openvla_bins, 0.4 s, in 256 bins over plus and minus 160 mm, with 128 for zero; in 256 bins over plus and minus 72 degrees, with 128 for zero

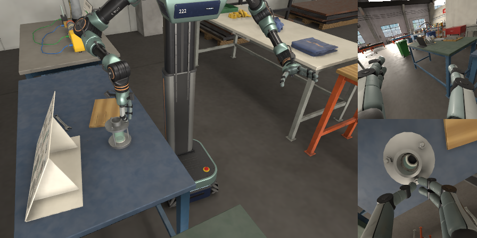R -237 -5 1128, 0 80 60, 11 -60 80, 3, tips 0 -10 145, 12 9 145, -12 10 146. L 563 -179 1173, -5 65 -75, -96 18 22, 126, tips 0 75 145, 12 -74 147, -12 -74 147. Base. Camera 808, 0 -80 -60

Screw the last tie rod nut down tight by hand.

128 127 128 128 113 117 9 128 131 127 128 126 129 128 128 128 128 128 128 128 128 128 255 128 128 128 128 128 128 128 128 128 128 128 128
